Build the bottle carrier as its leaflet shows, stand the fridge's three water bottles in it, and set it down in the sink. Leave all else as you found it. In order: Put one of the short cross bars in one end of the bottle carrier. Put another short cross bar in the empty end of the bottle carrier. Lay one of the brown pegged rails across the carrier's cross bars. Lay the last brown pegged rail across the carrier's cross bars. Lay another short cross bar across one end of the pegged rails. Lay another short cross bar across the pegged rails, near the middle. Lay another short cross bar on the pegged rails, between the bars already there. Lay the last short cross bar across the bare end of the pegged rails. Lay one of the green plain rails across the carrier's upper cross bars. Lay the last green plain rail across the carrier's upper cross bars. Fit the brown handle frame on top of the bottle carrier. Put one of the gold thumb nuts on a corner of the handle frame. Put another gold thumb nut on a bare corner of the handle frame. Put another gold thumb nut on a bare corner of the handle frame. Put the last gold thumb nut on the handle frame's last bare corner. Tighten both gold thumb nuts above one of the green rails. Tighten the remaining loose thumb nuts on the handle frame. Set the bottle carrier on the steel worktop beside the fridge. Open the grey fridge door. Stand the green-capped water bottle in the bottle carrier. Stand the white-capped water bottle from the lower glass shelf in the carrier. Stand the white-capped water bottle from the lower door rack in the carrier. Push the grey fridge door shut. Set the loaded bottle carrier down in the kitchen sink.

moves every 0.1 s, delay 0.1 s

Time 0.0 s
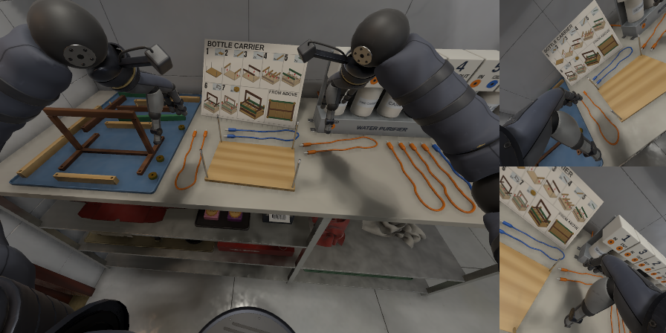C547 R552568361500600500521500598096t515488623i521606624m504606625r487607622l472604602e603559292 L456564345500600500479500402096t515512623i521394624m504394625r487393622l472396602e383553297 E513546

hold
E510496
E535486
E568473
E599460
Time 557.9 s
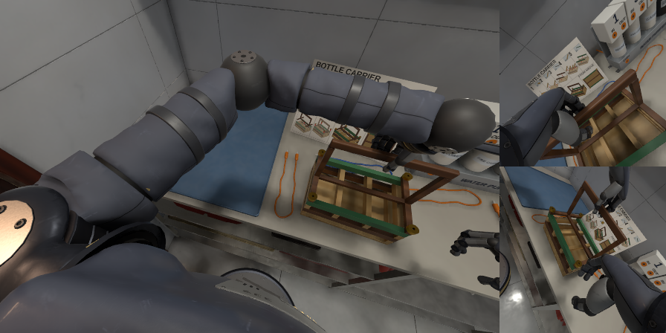C555 R617610265500600500473500596040t515520624i524575625m506574625r490540566l478539559e614591171 L587596320500600500453500412021t515473624i521438626m504436625r488440622l472434610e500548328 E525555

Lt500495500i500501500m500505500r500501499l500506500
Lt500495500m500505500r500500499l500506500
Lt500495500i500499499m500505500l501506500
Lt500495500m500505500l501505500
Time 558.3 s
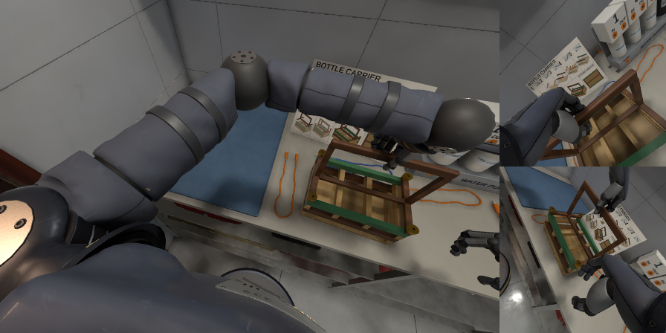C555 R617610265500600500473501596040t515520624i524575625m506574625r490540566l478539559e614591171 L587596320500600500453500412012t515468624i521440626m504442626r488442622l472442610e500548327 E525555

Lt500495500m500500499l500502499
Lt500498500m500502499
Lt501486495i499508498m500506498r500502499l501501499
Lt503473488i499514495m501510496r500504499l501502499
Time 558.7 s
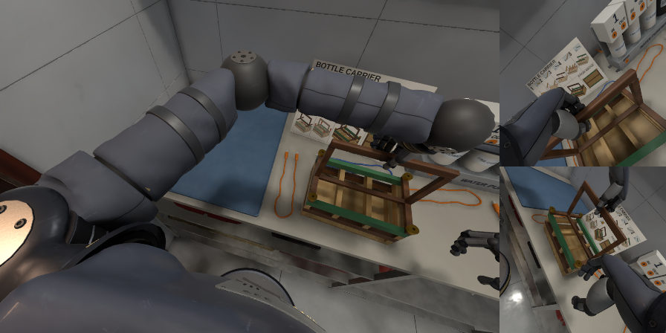C555 R617610265500600500473501596040t515520624i524575625m506574625r490540566l478539559e614591171 L587596320500600500453500412007t515464625i521440625m504444626r488442622l472445609e500548327 E525555

Lt504466482i499518492m501511494r501505498
Lt504469483r501505498l501503499
Lt503469483i499517493m500509495r501505498
Lt503470484m500509496
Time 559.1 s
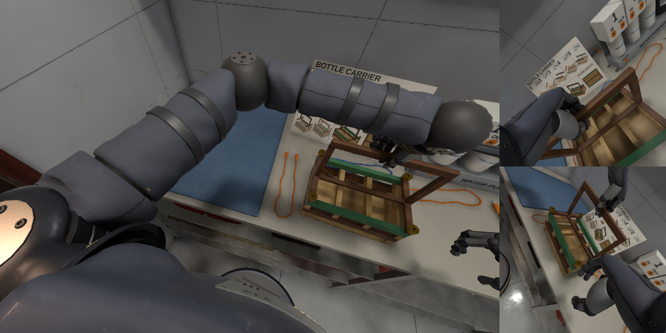C555 R617610265500600500473501596040t515520624i524575625m506574625r490540566l478539559e614591171 L587597320500600499453499412000t516459623i520443624m504448624r488444621l472445609e500548327 E525555

Lt503471485
hold
hold
L499492499
L499486499
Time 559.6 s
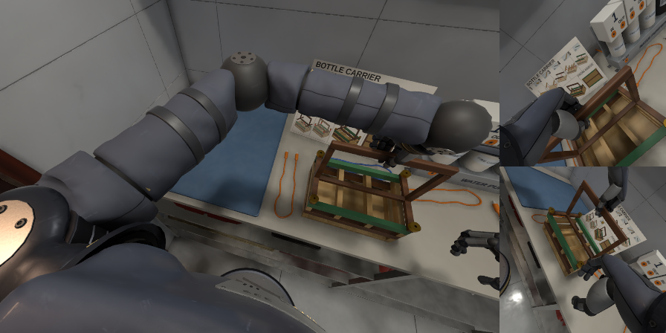C555 R616610265500600500473501596040t515520624i524575625m506574625r490540566l478539559e614591171 L587597320500600499453499412000t516459622i519442624m503449624r488445621l472446609e499548327 E525555

L498477500
L494469501t501472486i501519492
L486467503e488478506
L477464505i502520491m502507496r500503499e478469510
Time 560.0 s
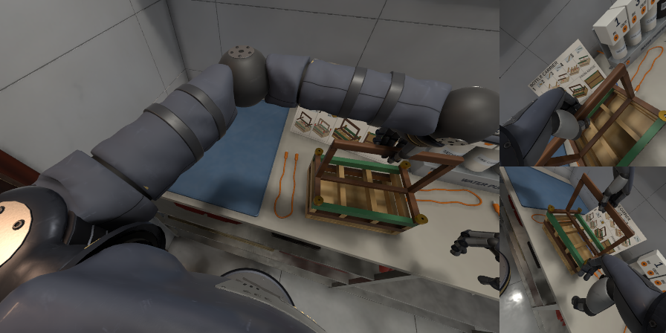C555 R616610265500600499473501596040t515520624i524575625m506574625r490540566l478539559e613591171 L586591320500600499453499411000t517458622i518442625m503449624r488446621l473448608e498545327 E525555

L465472509e468476515
L456483511e461488518
L452491513t498473485i499518492r500505498e458496518
L452492514e454498517
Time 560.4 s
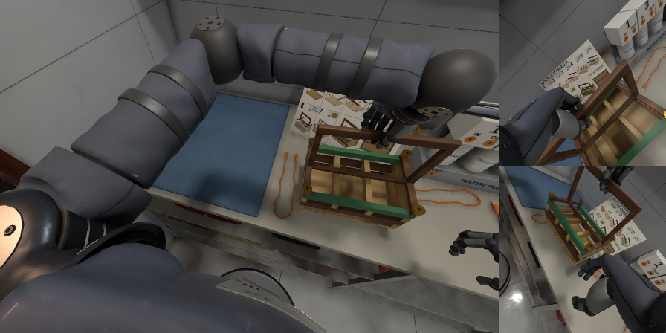C555 R616611265500600500473501596040t515520624i524575625m506574625r490540566l478539559e613591171 L573582324500600499453500412000t518458623i522443624m504449625r488445621l473447609e486538334 E525555

L452492514e453498514
L452492513e452498511
L452492512t497473486i496516493m500505498l501502500e451499508
L452492512e450500505
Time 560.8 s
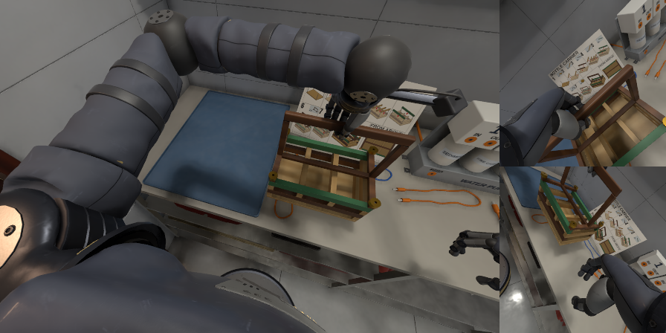C555 R616611265500600499473501596040t515520624i524575625m506574625r490540566l478539559e613591170 L553581330500600499453499412000t518458623i524443624m504450624r487447621l473446609e467538339 E525555

L453493513i498517493l503503499e448501502
L453492513i500518492l503504498e448499498
L454492512e449501495
L456491511r501504498l501502499e452507493
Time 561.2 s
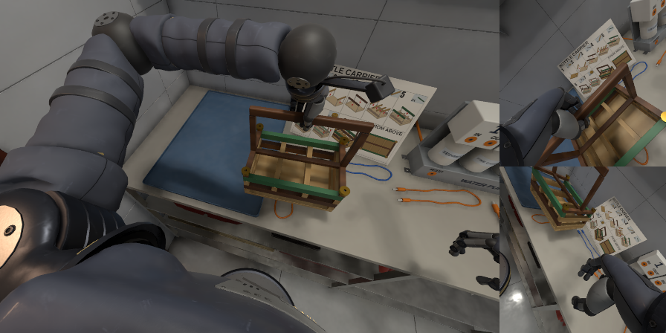C555 R616611265500600499473501596040t515520624i524575625m506574625r490540566l478539559e613591170 L533580336500600499454499411000t517457622i522442625m504450624r487447621l473447609e445539340 E525555

L462493509e458508492
L470494508e468503491
L481494505e477502494
L489494502e486501496
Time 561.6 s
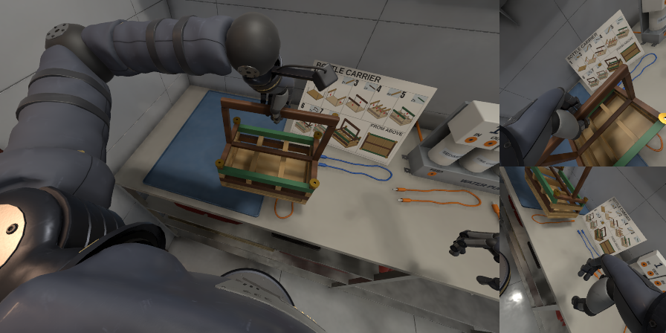C555 R617610265500600499473501596040t515520624i524575625m506574625r490540566l478539559e614591170 L517579341500600499453499411000t517457622i520442624m504450624r488447620l473447608e427542337 E525555

L495494500e493499498
Lt498475487i500519492e497498499
hold
hold
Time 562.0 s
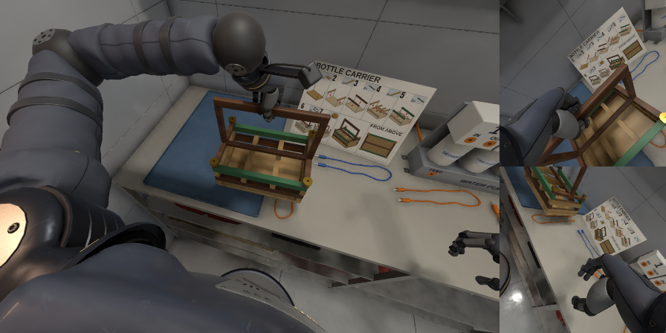C555 R617611265500600499473501596040t515520624i524575625m506574625r490540566l478539559e614592170 L514579342500600499453499412000t517457622i522442624m504450624r488447620l473447609e423543336 E525555

Lt497474487i496516493m500504498
hold
L500494498
L500494497
